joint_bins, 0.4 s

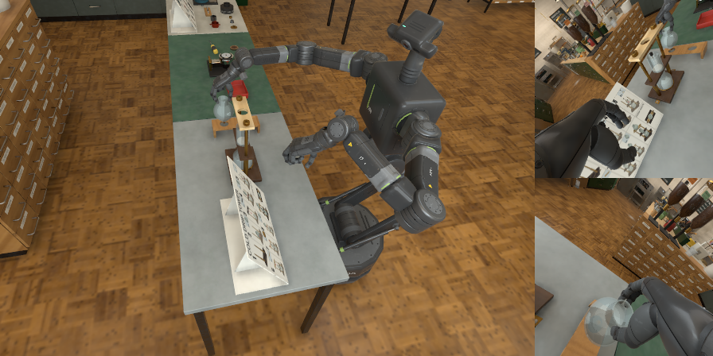R joints 80 43 -73 63 69 -58 16, 664 -338 203, 0 0 -100, 100 8 0, 40, tips 15 17 125, 24 72 125, 6 71 126, -10 42 56, -22 41 51. L joints 94 66 -71 124 82 -76 34, 421 219 335, 0 0 -100, -91 42 0, 40, tips 15 -19 124, 24 -74 126, 7 -74 125, -10 -40 66, -21 -39 60. Torso joints 307. Base. Camera 668 931 1101, -13 -64 -76, -99 13 6

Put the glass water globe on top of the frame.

159 116 130 123 138 98 121 66 128 128 128 128 128 128 128 128 128 128 128 128 128 128 128 127 128 128 128 127 129 128 108 128 128 128 128 128 128 128 128 128 128 128 128 128 128 128 129 128 128 128
